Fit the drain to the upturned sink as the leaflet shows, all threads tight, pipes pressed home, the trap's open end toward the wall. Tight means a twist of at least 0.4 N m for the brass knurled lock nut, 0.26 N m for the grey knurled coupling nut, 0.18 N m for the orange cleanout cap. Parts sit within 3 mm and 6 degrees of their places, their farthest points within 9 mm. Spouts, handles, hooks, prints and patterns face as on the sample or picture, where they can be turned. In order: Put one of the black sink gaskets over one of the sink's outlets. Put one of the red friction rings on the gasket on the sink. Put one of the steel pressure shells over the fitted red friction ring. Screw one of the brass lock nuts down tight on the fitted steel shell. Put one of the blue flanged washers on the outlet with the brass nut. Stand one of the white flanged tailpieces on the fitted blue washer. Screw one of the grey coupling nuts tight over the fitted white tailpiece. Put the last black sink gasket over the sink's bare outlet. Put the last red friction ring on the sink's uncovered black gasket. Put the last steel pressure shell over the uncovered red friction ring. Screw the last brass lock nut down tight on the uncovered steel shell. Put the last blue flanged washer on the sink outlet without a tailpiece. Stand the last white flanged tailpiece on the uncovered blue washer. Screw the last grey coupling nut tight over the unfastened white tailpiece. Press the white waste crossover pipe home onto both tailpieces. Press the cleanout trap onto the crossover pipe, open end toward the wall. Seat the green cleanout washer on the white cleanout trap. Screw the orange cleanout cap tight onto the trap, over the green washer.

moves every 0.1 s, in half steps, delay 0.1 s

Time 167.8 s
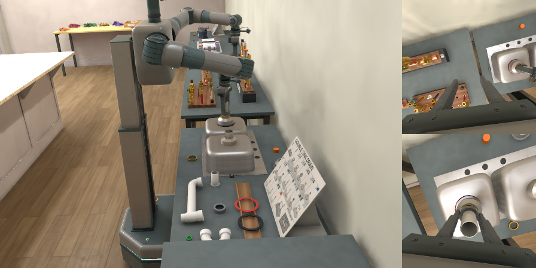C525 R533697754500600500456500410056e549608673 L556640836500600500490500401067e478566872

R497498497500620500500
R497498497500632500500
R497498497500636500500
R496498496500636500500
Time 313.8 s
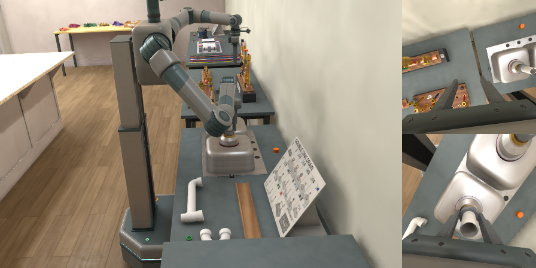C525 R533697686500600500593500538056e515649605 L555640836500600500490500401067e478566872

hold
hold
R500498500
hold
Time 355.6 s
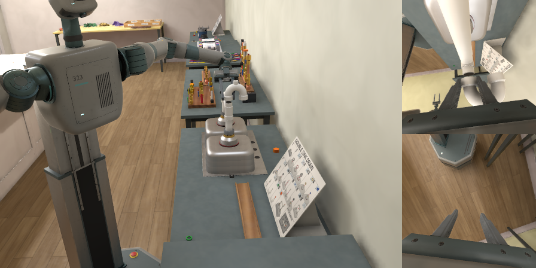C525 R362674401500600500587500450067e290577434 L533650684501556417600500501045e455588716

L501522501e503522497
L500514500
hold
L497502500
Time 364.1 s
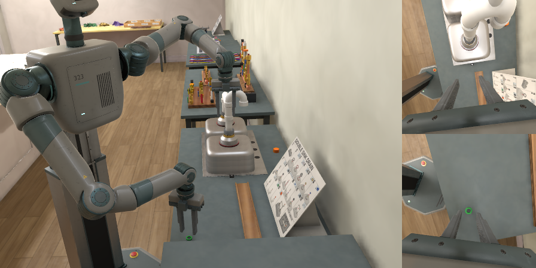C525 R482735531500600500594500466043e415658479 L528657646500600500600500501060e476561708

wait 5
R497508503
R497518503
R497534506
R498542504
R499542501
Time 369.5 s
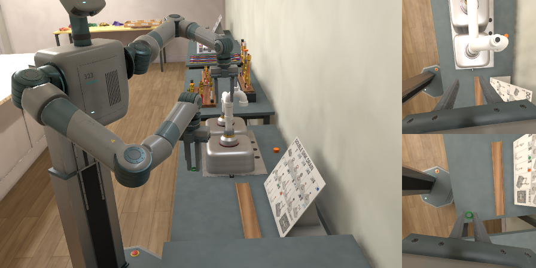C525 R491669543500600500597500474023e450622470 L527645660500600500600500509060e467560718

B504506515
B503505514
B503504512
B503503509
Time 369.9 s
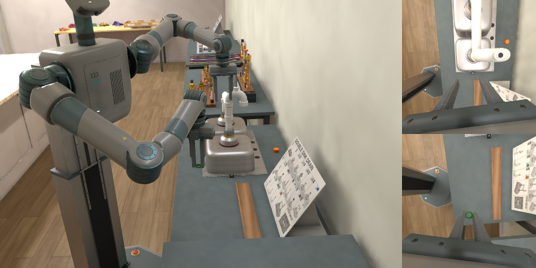C525 R495669548500600500598500478023e457622474 L526645668500600500599500514060e463560722

B502502506
B501501504
hold
hold
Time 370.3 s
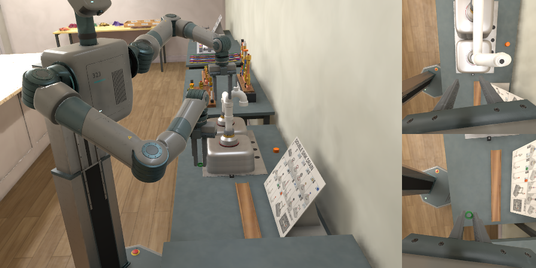C525 R497669550500600500598500480023e460622475 L525645670500600500599500515060e462560724

B500501501
hold
B501501502
B501501503
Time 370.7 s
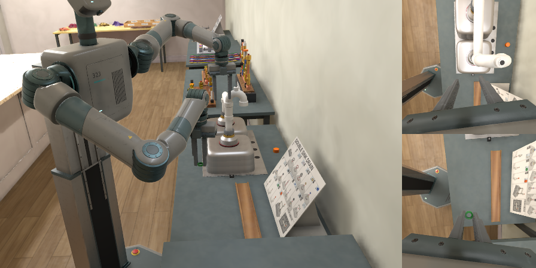C525 R497669551500600500598500480023e461622476 L525645671500600500599500516060e461560725

B501501504
B501501504
B501502505
B501502505
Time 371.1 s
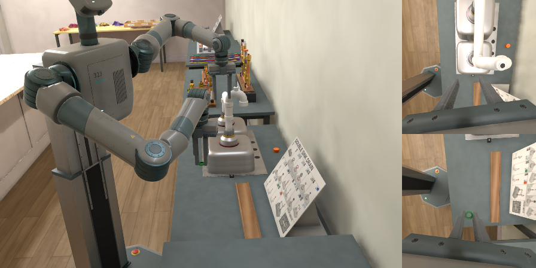C525 R498669552500600500598500481023e463622477 L525645672500600500599500517060e460560726

B502502505
B502502506
B502503507
B502503507
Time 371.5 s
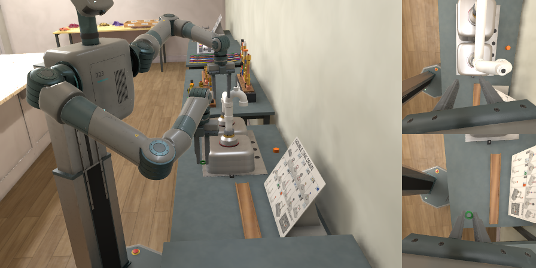C525 R499669554500600500599500483023e465622478 L524645675500600500598500519060e459560727

B502503507
B502503508
B502503508
B502503509
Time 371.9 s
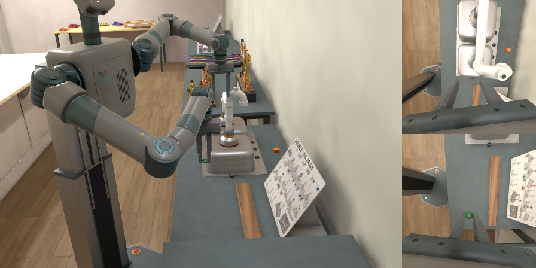C525 R501669557500600500599500485023e469622481 L523645678500600499598500520060e457560729

B502503509
B503503509
B503503510
B502504511
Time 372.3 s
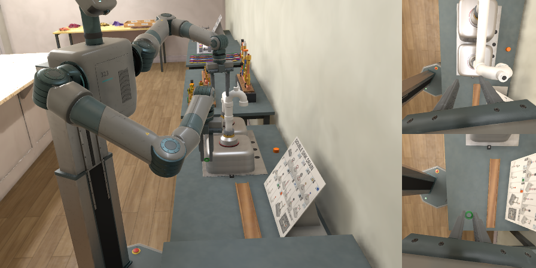C525 R503669560500600500599500487023e473622483 L523644678501600497598500520060e455560731

B502504510
B502504509
B502504508
B503503508
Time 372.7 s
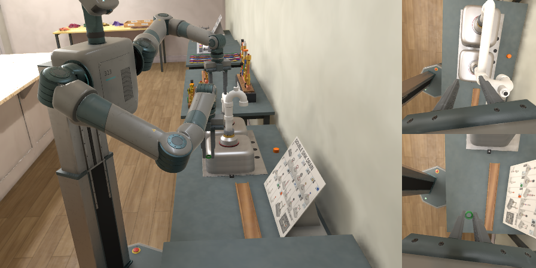C525 R505669566500600500600500491023e477622487 L520645688500600499597500525060e451560734

B503502508
B503502508
B503503508
B503503509
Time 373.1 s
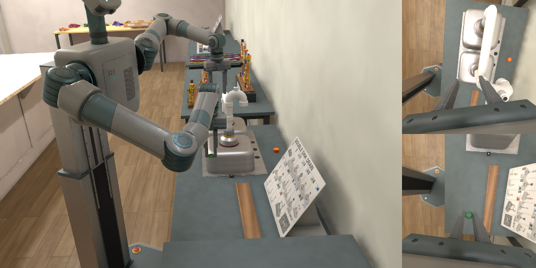C525 R507669568500600500600500493023e481622489 L520645690500600500596500528060e450560736

B502503509
B502503508
B502503507
B502503507
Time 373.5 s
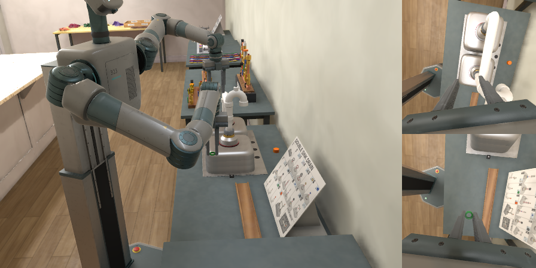C525 R509669572500600500600500495023e485622492 L518645695500600500595500531060e447560738

B502503507
B502502506
B501502506
B501502506
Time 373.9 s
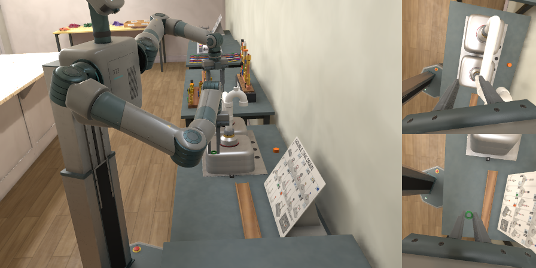C525 R510669575500600500600500497023e488622495 L518645698500600500595500533060e446560740

B501502505
B501501504
B501501504
B501501503
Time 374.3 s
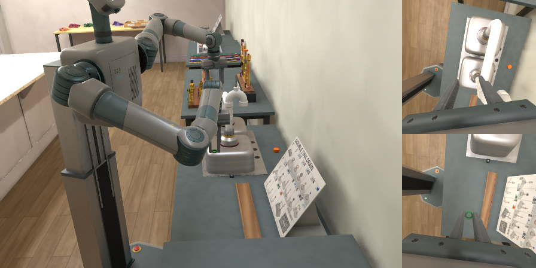C525 R511669577500600500600500499023e490622497 L516645700500600500594500534060e444560741

B501501503
hold
B501501502
hold
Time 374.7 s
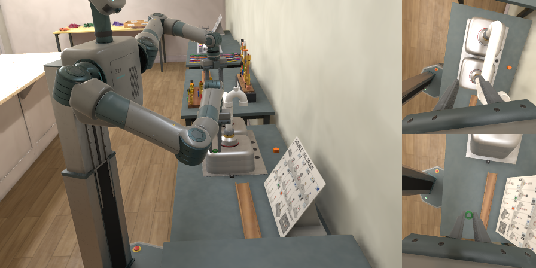C525 R512669578500600500600500499023e491622498 L516645701500600500594500535060e443560742

B501501502
B502503509
B505508521
B509513534
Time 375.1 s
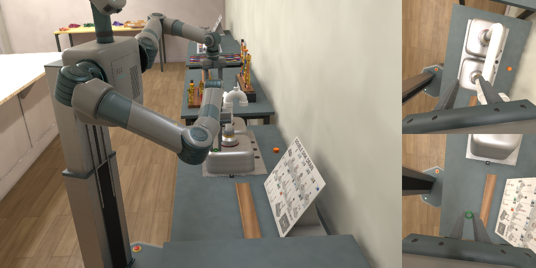C525 R513669580500600500600500501023e493622499 L515645703500600500593500536060e442560743

B513517545
B515521556
B517525564
B518527571
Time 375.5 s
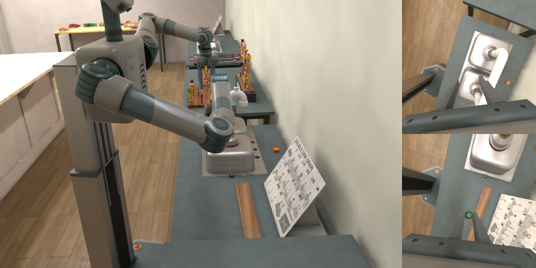C525 R520670603500600500599500516023e510622517 L505645725500600500587500549060e429560752

B519529575
B519530578
B520530578
B519529576
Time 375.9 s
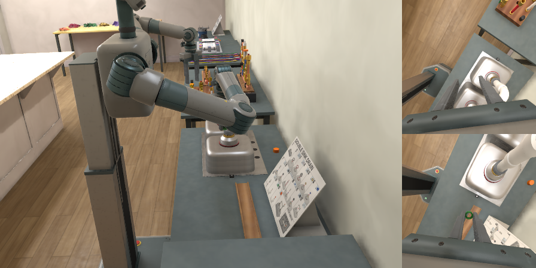C525 R525669638500600500593500537023e533622551 L482645754500600500574500567060e403560763

B518527572
B516525566
B515521558
B513518547
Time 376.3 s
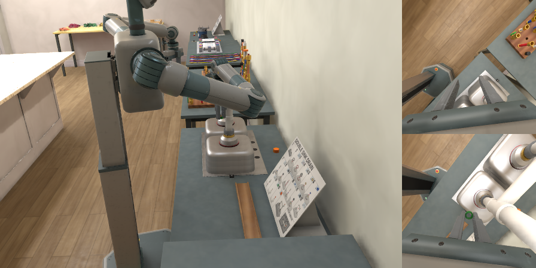C525 R522669671500600500583500556023e549622589 L457645776500600500558500581060e376560768

B510513536
B506509524
B503504512
hold
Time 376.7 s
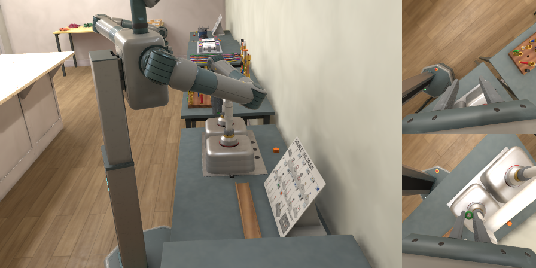C525 R518670686500600500577500563023e553622610 L443645784500600500550500586060e361560768

B500500501
B501501503
B502502506
B502503507
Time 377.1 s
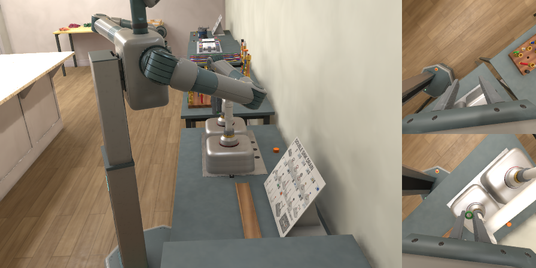C525 R518669686500600500577500564023e554622612 L442644783500600500550500587060e360560768

B502504509
B503504510
B504504512
B504505513
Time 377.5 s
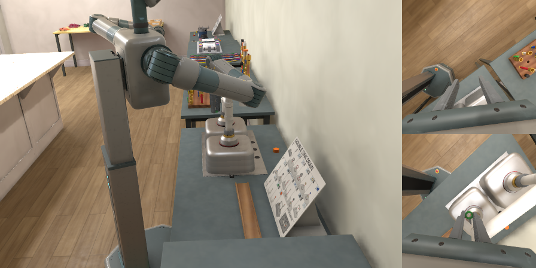C525 R516669691500600500575500566023e554622617 L438645786500600500547500588060e357560768

B504505514
B504505515
B504506516
B504507517
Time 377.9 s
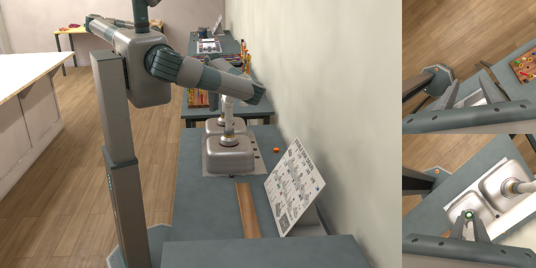C525 R514669698500600500572500569023e555622625 L432645789500600500543500590060e352560768

B505507517
B505506518
B505506518
B505506518
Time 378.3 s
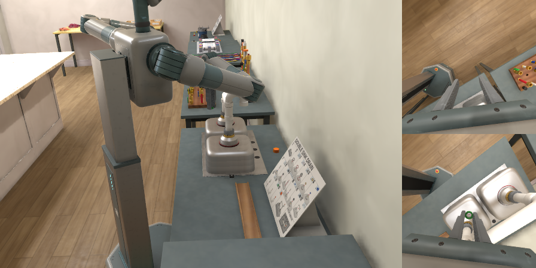C525 R511669706500600500569500573023e556622635 L424645793500600500539500592060e345560767

B505507518
B505507518
B504506517
B504506516
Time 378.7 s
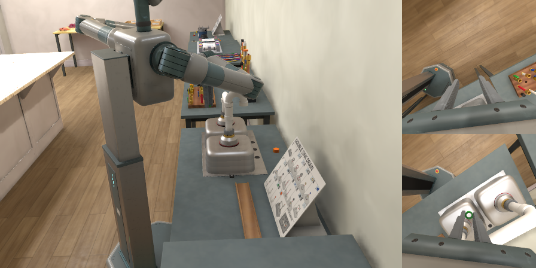C525 R507669713500600500565500576023e556622645 L416645795500600500534500594060e338560766

B504506515
B504506515
B504505514
B504504512
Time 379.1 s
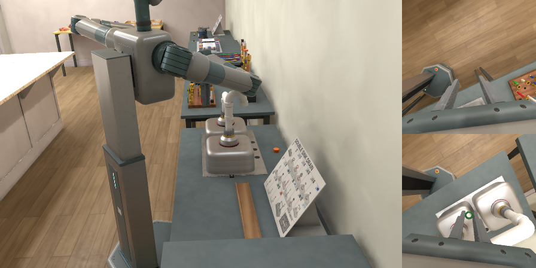C525 R504669719500600500561500579023e555622654 L409645798500600500529500596060e333560764

B503504511
B502503509
B502503508
B502502506
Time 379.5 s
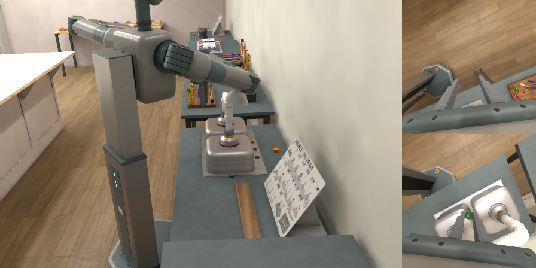C525 R501669724500600500559500581023e555622660 L404645799500600500527500596060e329560763

B501502505
hold
B501501501
B501500501
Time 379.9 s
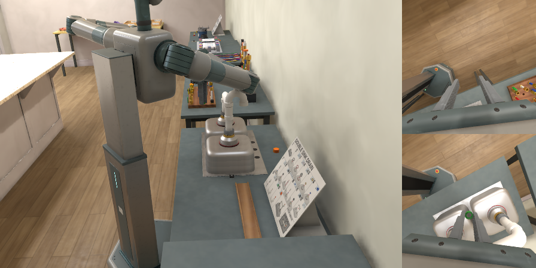C525 R500669725500600500558500582023e554622663 L402645799500600500525500597060e327560763

B501500502
B500501503
B501502504
B501502505
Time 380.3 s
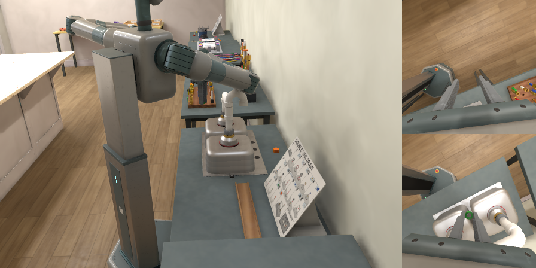C525 R500669726500600500557500582023e555622664 L401645799500600500525500597060e326560763

B502502506
B502503507
B502503508
B502503508
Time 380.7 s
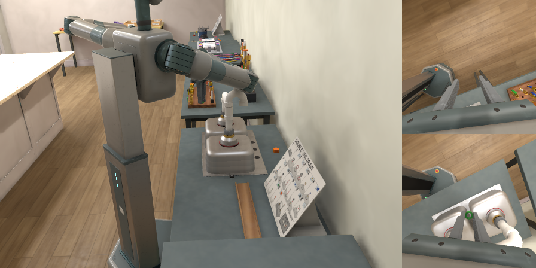C525 R498669729500600500556500583023e554622667 L398645800500600500523500597060e324560762

B503503508
B503503509
B502503509
B502503509
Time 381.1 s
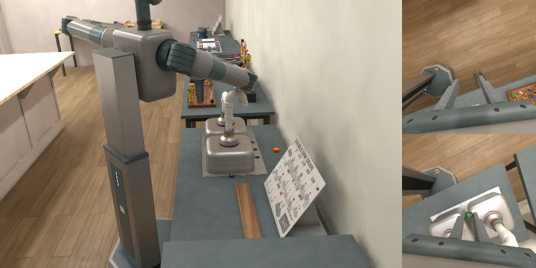C525 R496669732500600500553500585023e553622672 L394645801500600500520500598060e321560761

B502503508
B502503508
B502503507
B502502506
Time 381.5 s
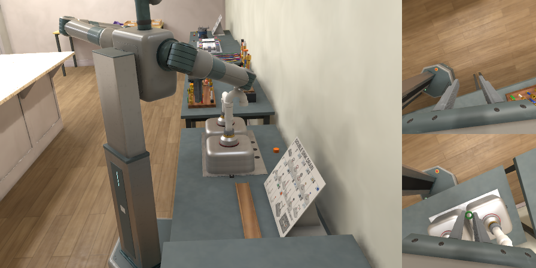C525 R494669735500600500551500586023e552622676 L390645802500600500518500598060e318560760

B502502505
B501501504
B501501503
hold
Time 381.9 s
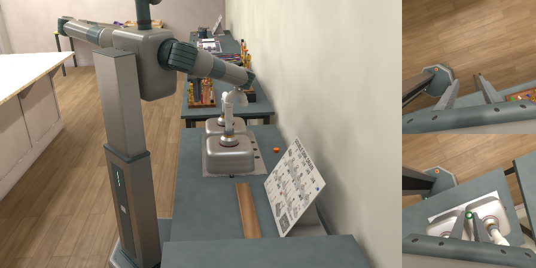C525 R493669737500600500550500586023e552622679 L388645802500600500517500599060e316560759

hold
hold
R503484494500498500500e508478506
R507468490500496500500e518460505
R522440477500490500500e544418500
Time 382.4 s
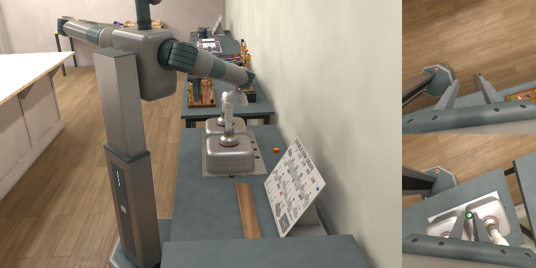C525 R492669737500600500550500587023e552621680 L388645802500600500516500599060e316560759

R536420462500482500500e563390488
R552408444500476500500e579366471
R562406432499474501500e578380452
R571410424499472501500e578390434
